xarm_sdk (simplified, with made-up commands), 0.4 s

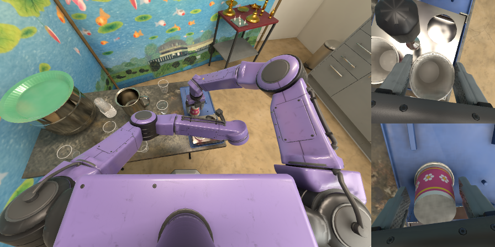R 541 -57 47, 0 0 -100, 27 -96 0, 77. L 383 -162 92, 46 12 -88, 25 -97 0, 63. Base. Head 0 63. Camera 113 0 697, 45 0 -89, 0 -100 0
right.set_servo_cartesian([540.7, -56.9, 47.2, -180.0, 0.1, 15.8])
right.set_gripper_position(697)
left.set_servo_cartesian([382.6, -162.1, 92.3, 179.7, -28.5, 14.9])
left.set_gripper_position(566)
base.move(0.0, 0.0, 0.0)
head.move(-0.2, 63.4)

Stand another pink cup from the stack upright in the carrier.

right.set_servo_cartesian([541.0, -57.0, 23.8, -179.9, 0.1, 18.4])
left.set_servo_cartesian([382.9, -162.1, 78.1, 179.6, -28.5, 15.0])
left.set_gripper_position(562)
